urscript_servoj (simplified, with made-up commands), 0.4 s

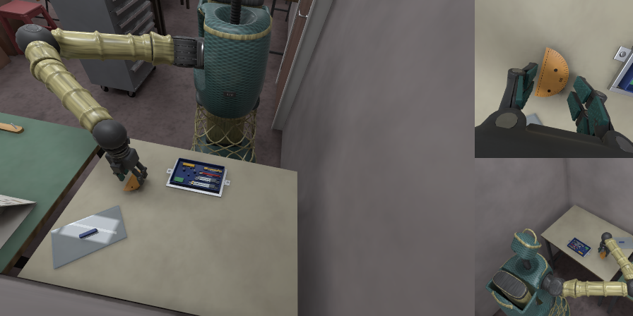R joints 118 66 61 118 98 82 -122, 632 -353 50, 0 0 -100, 17 99 0, 63. Torso joints 504. Base. Camera 1061 -32 776, -60 8 -80, 0 99 10
servoj([2.0535, 1.1567, 1.0569, 2.0618, 1.7079, 1.4253, -2.1248])
rq_move(110)
set_torso([0.504])
set_base([0.000, 0.000, 0.0000])

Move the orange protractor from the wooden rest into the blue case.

servoj([2.0360, 1.1561, 1.0433, 2.0635, 1.6883, 1.4013, -2.1217])
set_base([0.000, 0.000, -0.0003])
